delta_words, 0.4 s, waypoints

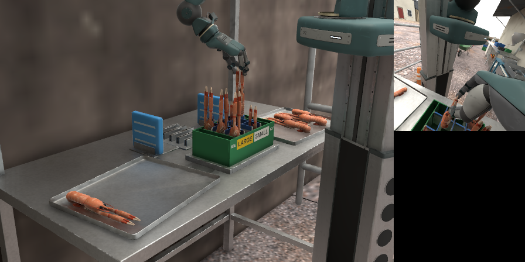R 134 247 1328, 31 89 34, 75 -1 -66, 12, tips 15 28 124, 15 65 125, 6 44 67. Base. Camera 522, 0 32 95, 100 0 0

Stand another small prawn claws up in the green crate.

R down 6 near 1 ccw 1 close 12t501504499i501495499m500500500 B500500500
